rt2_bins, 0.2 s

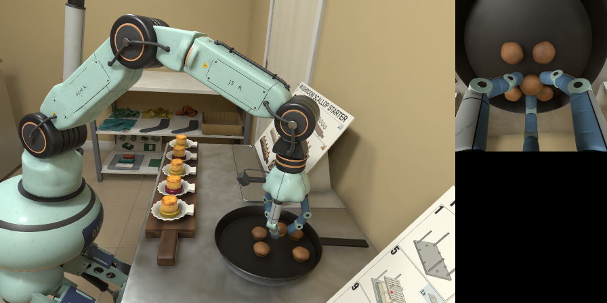R 538 -224 53, 1 0 -100, 54 84 0, 30, tips 0 -22 146, 20 11 147, -20 12 146. Base. Camera 385 -740 466, 5 91 -42, 100 -2 7

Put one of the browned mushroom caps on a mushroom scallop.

0 111 146 146 128 128 128 228 128 128 128 128 128 128 128 128 128 128 128 128
